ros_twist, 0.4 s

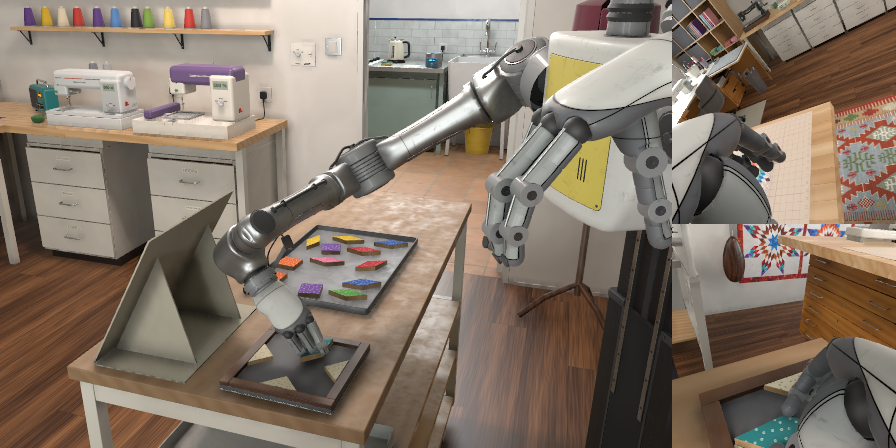R 530 -76 29, -47 -12 -87, -27 96 1, 15, tips 16 29 123, 18 72 124, 7 48 73, -11 45 65. L 404 541 481, 0 0 -100, -100 0 0, 104, tips 9 10 133, 25 -112 135, 7 -113 135, -11 -113 131. Base. Camera 645 952 651, -13 -93 -35, -99 14 0

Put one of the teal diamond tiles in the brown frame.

right_twist: {linear: {x: -0.002, y: -0.001, z: -0.008}, angular: {x: 0.00, y: 0.00, z: 0.00}}
right_gripper: {position: 0.007}
right_thumb: {thumb_x: 0.000, thumb_y: 0.004, thumb_z: 0.000}
right_index: {index_x: 0.000, index_y: 0.000, index_z: 0.000}
right_middle: {middle_x: 0.000, middle_y: 0.000, middle_z: 0.000}
right_ring: {ring_x: 0.000, ring_y: 0.000, ring_z: 0.000}
left_twist: {linear: {x: 0.000, y: 0.000, z: 0.000}, angular: {x: 0.00, y: 0.00, z: 0.00}}
left_gripper: {position: 0.104}
left_thumb: {thumb_x: 0.000, thumb_y: 0.000, thumb_z: 0.000}
left_index: {index_x: 0.000, index_y: 0.000, index_z: 0.000}
left_middle: {middle_x: 0.000, middle_y: 0.000, middle_z: 0.000}
left_ring: {ring_x: 0.000, ring_y: 0.000, ring_z: 0.000}
cmd_vel: {linear: {x: 0.000, y: 0.000}, angular: {z: 0.000}}
